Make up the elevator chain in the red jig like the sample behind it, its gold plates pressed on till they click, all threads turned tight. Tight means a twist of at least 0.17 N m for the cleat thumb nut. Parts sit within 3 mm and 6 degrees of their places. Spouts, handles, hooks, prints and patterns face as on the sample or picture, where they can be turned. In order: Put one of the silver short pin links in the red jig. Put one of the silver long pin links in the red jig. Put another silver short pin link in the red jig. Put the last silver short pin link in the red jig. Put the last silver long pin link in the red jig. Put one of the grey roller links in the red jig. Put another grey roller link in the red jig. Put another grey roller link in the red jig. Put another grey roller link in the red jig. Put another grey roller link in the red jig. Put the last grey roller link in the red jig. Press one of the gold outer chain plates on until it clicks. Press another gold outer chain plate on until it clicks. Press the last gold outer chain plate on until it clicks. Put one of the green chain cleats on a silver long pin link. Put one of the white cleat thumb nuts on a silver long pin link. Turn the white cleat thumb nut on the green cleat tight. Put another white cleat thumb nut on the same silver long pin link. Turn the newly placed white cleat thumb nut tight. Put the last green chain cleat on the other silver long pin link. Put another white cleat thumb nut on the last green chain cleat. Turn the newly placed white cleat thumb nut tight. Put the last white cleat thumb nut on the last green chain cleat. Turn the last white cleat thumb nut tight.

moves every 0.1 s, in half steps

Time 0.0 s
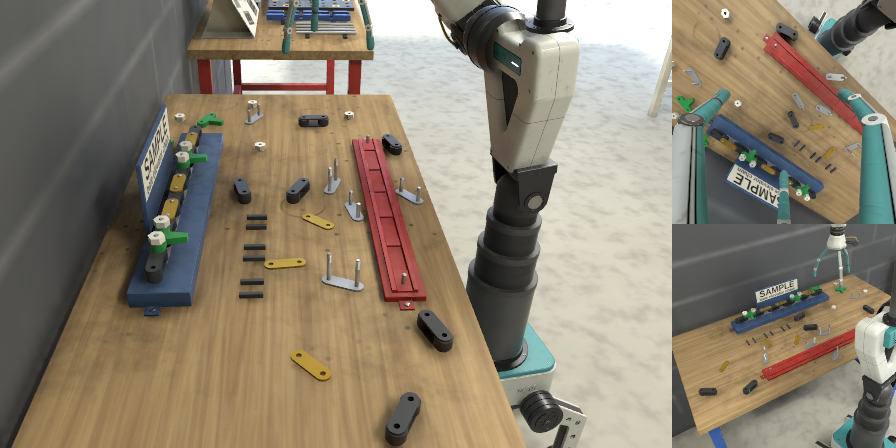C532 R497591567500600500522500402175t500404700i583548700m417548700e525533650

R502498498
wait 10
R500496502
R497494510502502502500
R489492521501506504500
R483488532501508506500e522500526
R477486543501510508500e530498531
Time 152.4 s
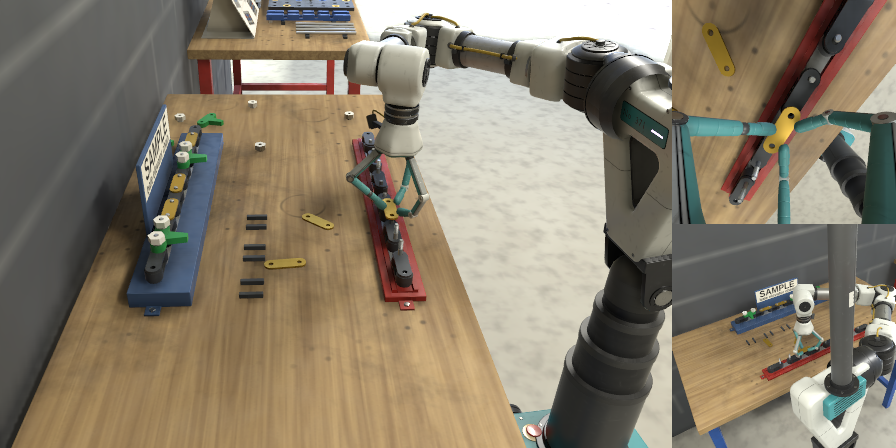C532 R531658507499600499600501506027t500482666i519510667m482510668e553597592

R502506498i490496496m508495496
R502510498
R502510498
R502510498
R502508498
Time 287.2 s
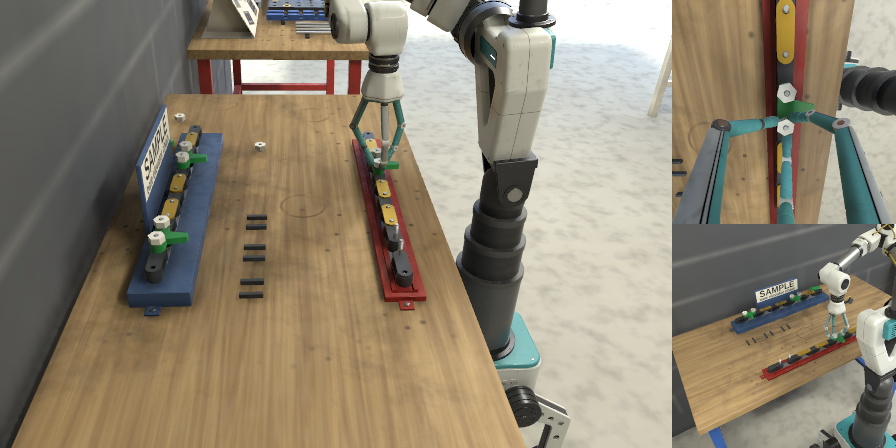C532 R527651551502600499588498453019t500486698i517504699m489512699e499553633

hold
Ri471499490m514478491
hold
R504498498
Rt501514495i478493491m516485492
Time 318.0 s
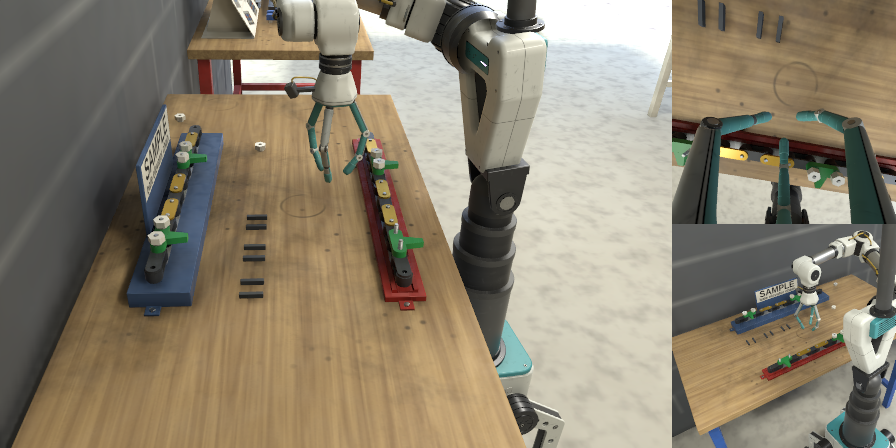C532 R503645529500600498527502596044t500472700i525514699m476514699e479567616

R427506615502402500500e526540633
R429506615502402502500
R429506615502402502500
R429506615502400502500
R427506615502400500500
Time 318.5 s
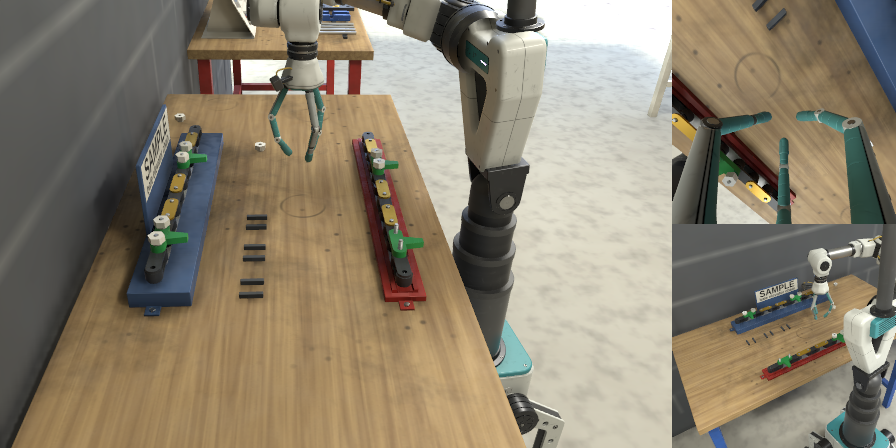C532 R485646556500600499451501587044t500472700i525514699m476514699e486575643

R428506613502400500500e557528605
R428506613502402502500
R427506615502402502500
R429508615502402502500
R430512611502406502500
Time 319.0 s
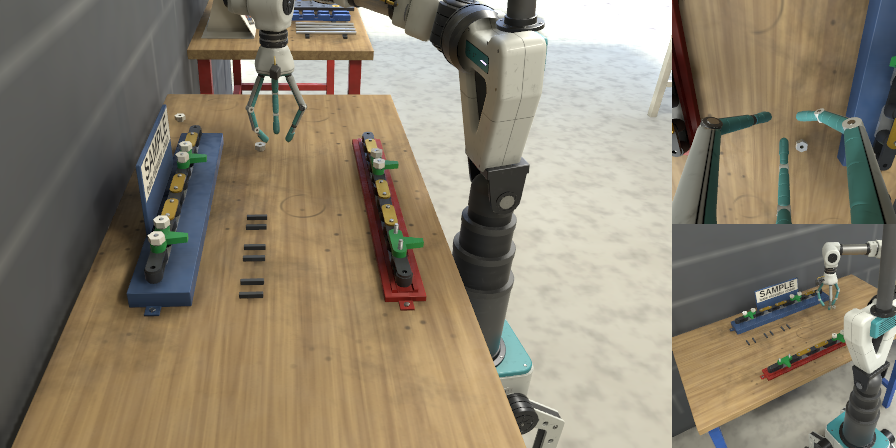C532 R470648581501600499406501535044t500472700i525514699m476514699e498581663

R432520607502418502500
R444528589502436500500
R463536562502456500500
R480534534502474500500
R493526513
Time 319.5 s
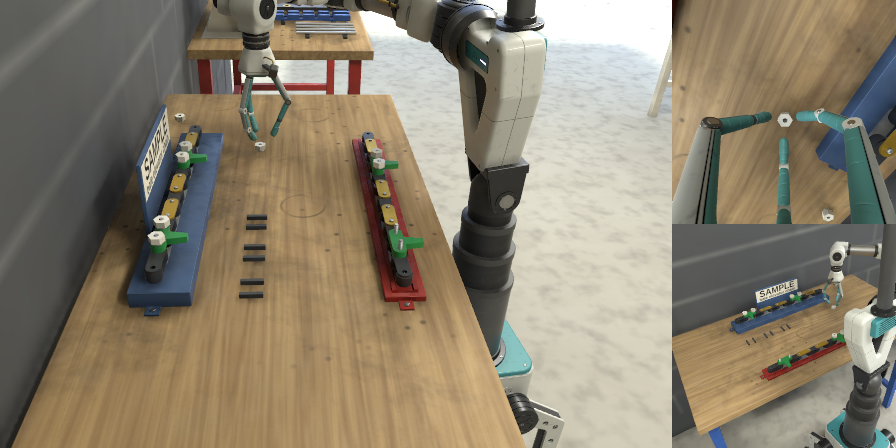C532 R460654596501600500400501498044t500472700i525514699m476514699e506586672

R498516504
hold
hold
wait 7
R502496496
hold
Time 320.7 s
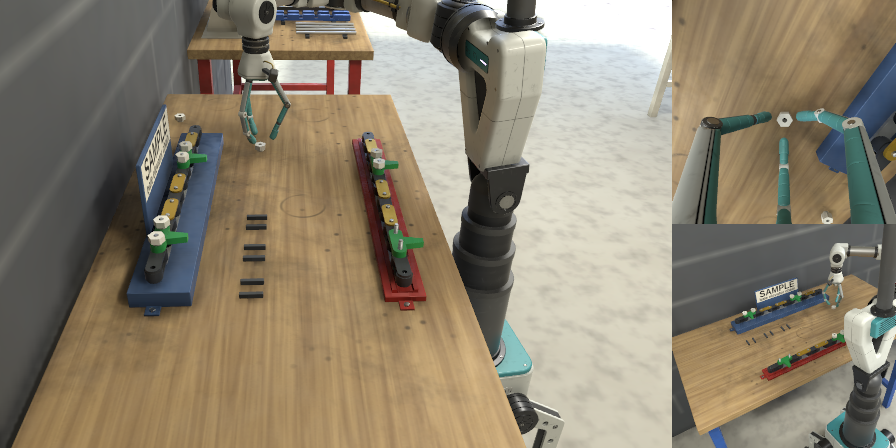C532 R460657596501600500400501497044t500472700i525514699m476514699e506586672

hold
hold
hold
R502508498t500501500i500501500e505500507
R502520496t500506499i493497499m507496499e504502504
R502528496t500502500i499500501m501499501
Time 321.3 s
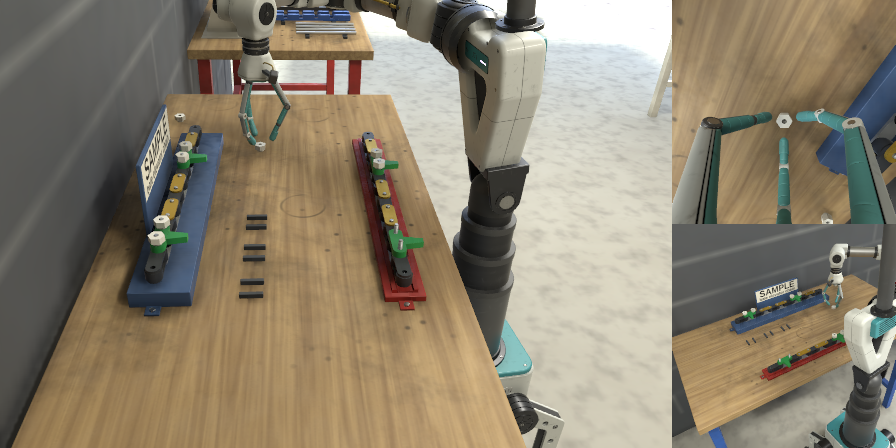C532 R460657596500600500400500497043t500472700i525514699m476514699e506586672

R502528498t500504499i496498499m504498499
R502522498t500499501i501500501m499501501
R502516498t500499500
R502508498
hold
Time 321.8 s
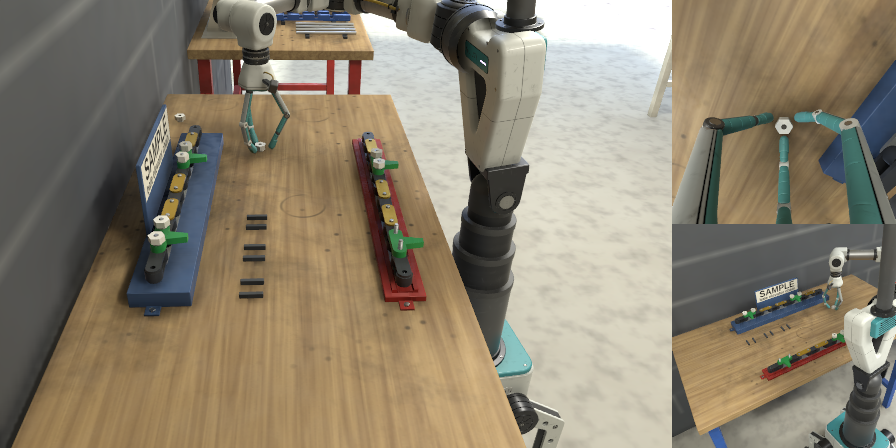C532 R460663596501600500400501497038t500475699i522513700m478513700e506588671

hold
R502498498
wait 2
Rt500504501i495497500m505497500
hold
Rt500505500i495497500m505497500
Rt500506500i495497500m505497500
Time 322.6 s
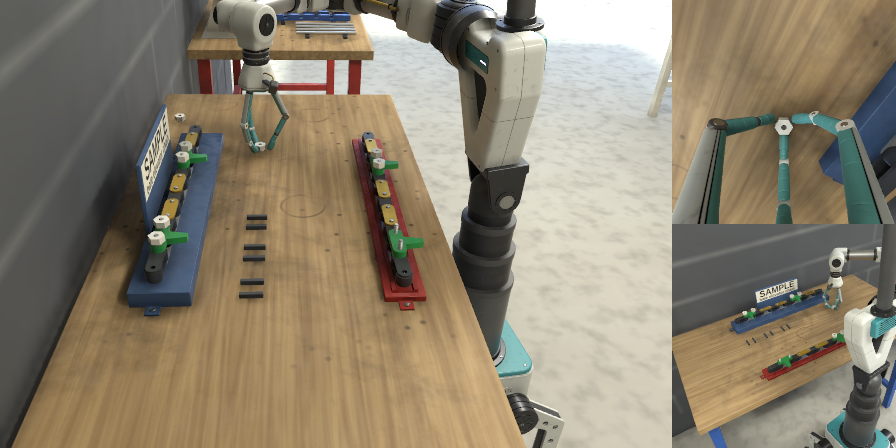C532 R460663596501600500400501497028t500479700i517510700m483510700e506588671

Rt500506500i495497500m505497500
Rt500506500i495497500m505497500
Rt500504498i495497498m505497498
Rt500510496i487493494m514492494
Rt500517493i479488490m522487490
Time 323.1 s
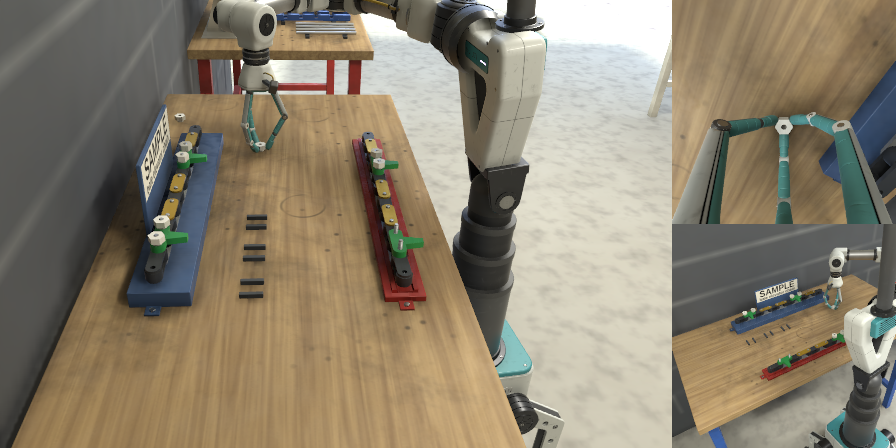C532 R460663596501600500400501497020t500483699i514508700m486508700e506588671

Rt500518494i477487490m523486490
R502492498
R502482496
R509470487500498500500
R523460468500492500500
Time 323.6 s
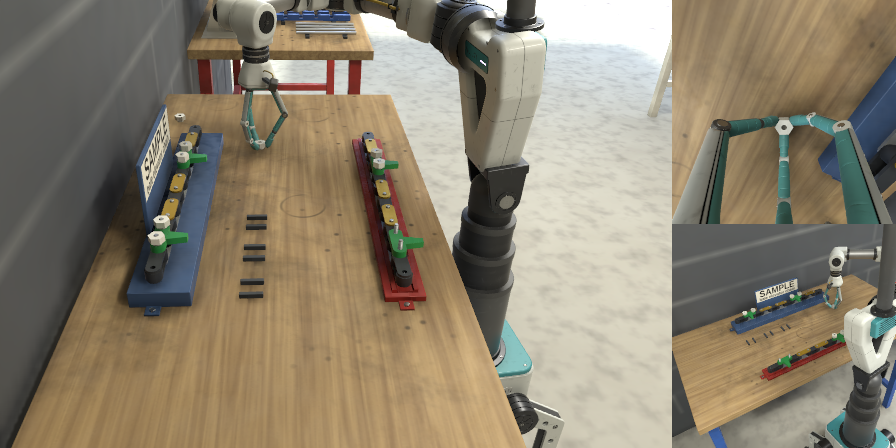C532 R460661596501600500400501496018t500485699i514508699m487508700e506587671

R538458444500484500500
R555460419500474500500
R565464402500466500500e460480458
R574468391500460500500
R576472387500456500500
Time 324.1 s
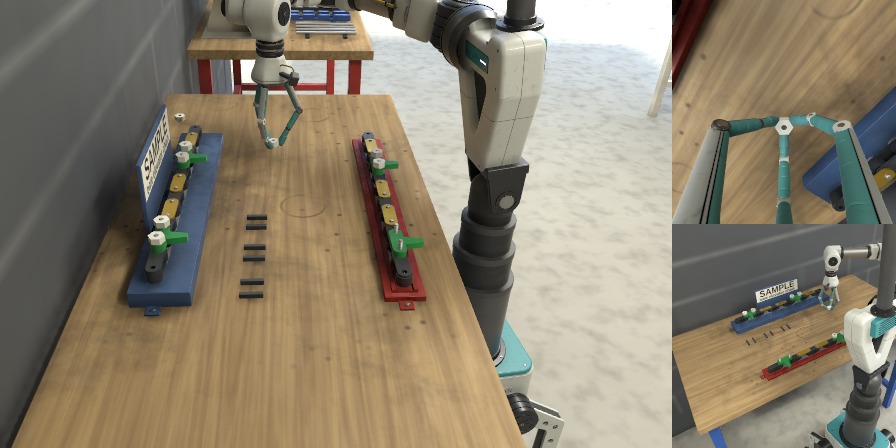C532 R470653580500600500402500478018t500485699i514508699m487508700e498583663

R577476385500454500500m523487489
R576476387500454500500
R576476387500454500500e447480412
R578476388498454500500e450480400
R578476388498454498500e455476397
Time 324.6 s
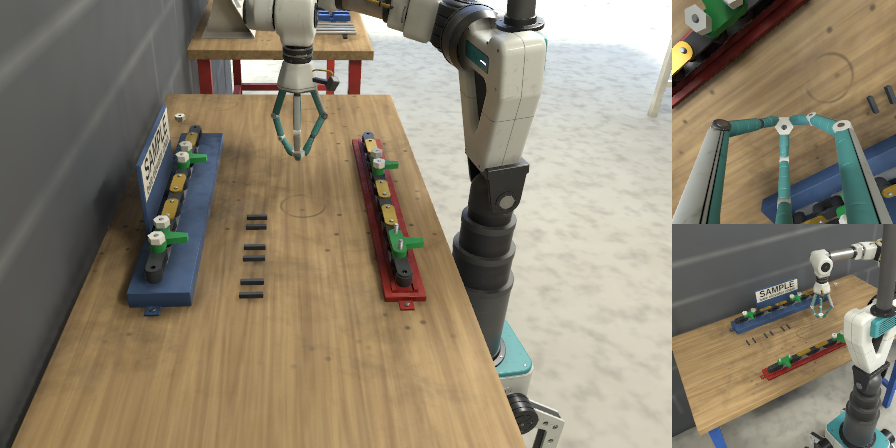C532 R486649556500600501415500447018t500485699i514508699m487508699e486579644

R576476387498454498500e457484389
R576476387500454500500e462480383
R576476387500454500500
R576476385500454500500
R578476386498454500500
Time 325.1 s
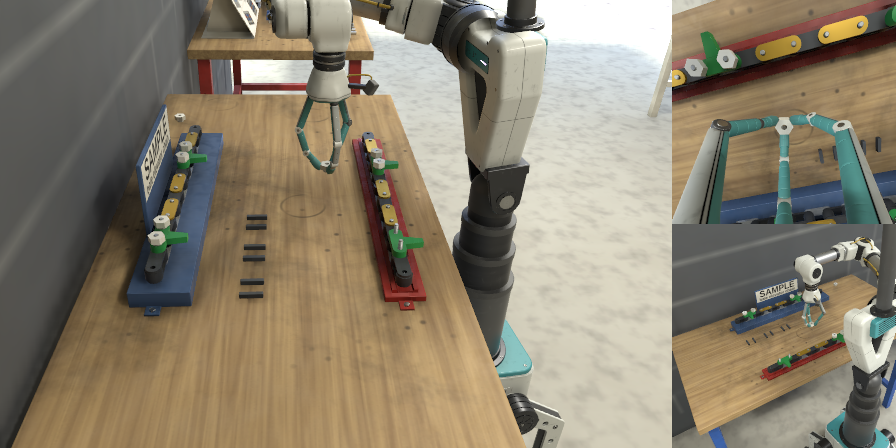C532 R501644533500600501437501422018t500485699i514508699m487508699e478574617

R578478388498454500500
R578478388498454500500
R576476387500454500500e508484370
R576478387500454500500e518480367
R578480388500456500500
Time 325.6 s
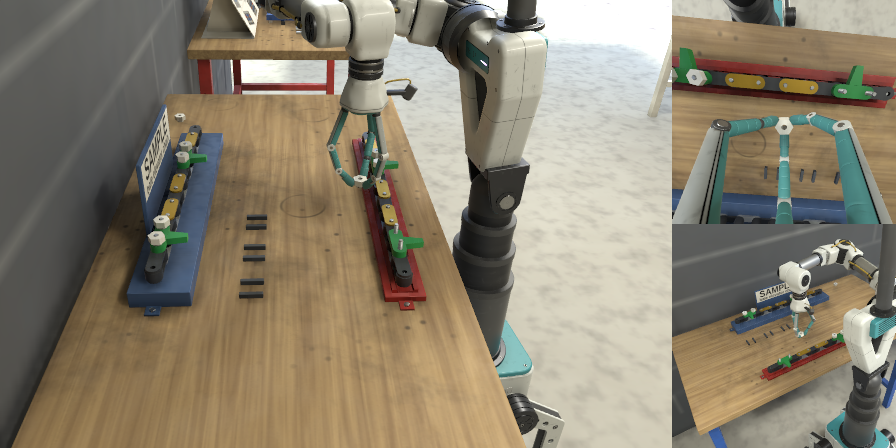C532 R517639509500600501467501406018t500485699i514508699m487508699e478571587

R576486391498460500500
R571494397498466500500i476488490m522486490
R557506416498474500500
R540520442498482500500
R524526466498490500500
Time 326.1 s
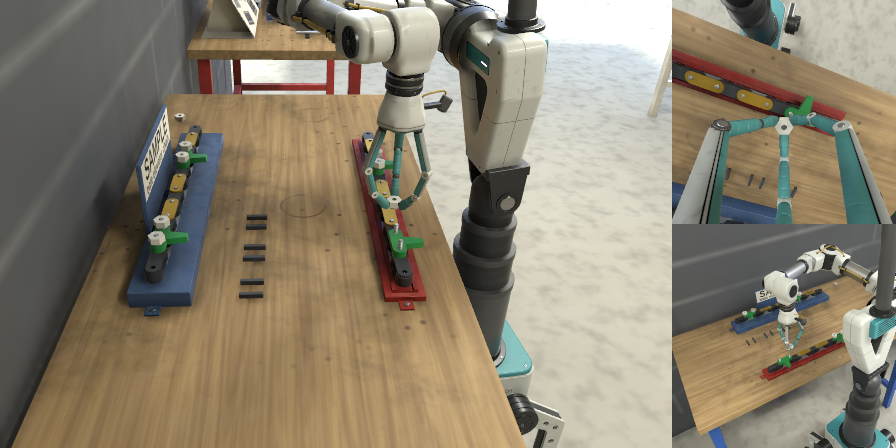C532 R530639489500600501490501401018t500485699i513508699m487508699e484570565

R512524485
R507516495
hold
hold
hold
